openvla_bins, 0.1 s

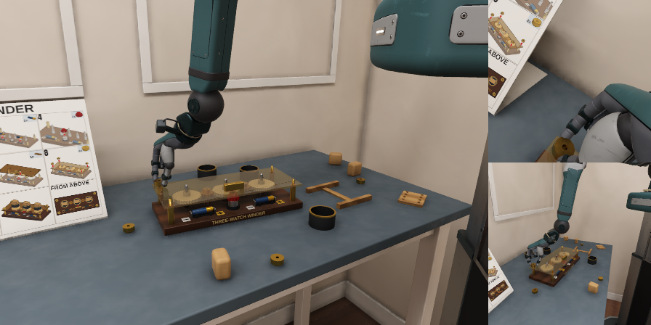R -206 41 852, -25 95 18, -55 -29 78, 7, tips 7 32 122, 17 62 125, 7 45 63. Base. Camera 385, 1 -95 -31

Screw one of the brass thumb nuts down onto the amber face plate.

128 128 128 128 128 128 0 122 118 132 127 139 132 128 128 128 128 128 128
